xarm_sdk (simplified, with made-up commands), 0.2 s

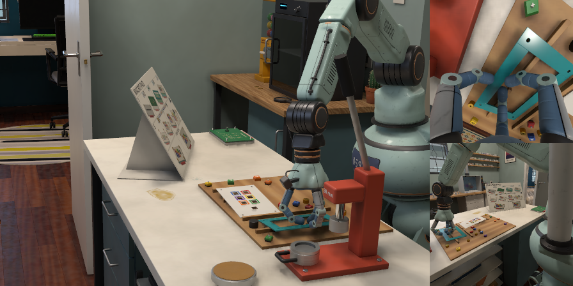R 436 363 24, 0 15 -99, 2 -99 -15, 19, tips 0 -22 133, 13 7 130, -12 10 133. Base. Camera 1094 1587 590, -32 -91 -26, -95 32 2
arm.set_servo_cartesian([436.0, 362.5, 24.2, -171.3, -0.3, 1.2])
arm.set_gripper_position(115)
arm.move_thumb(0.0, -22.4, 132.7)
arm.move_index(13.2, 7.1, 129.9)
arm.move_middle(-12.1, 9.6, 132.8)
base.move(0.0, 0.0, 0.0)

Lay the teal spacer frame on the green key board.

arm.set_servo_cartesian([436.0, 362.5, 31.2, -171.3, -0.3, 1.2])
arm.set_gripper_position(27)
arm.move_thumb(0.0, -18.4, 130.9)
arm.move_index(12.9, 6.8, 129.6)
arm.move_middle(-9.2, 4.9, 129.8)
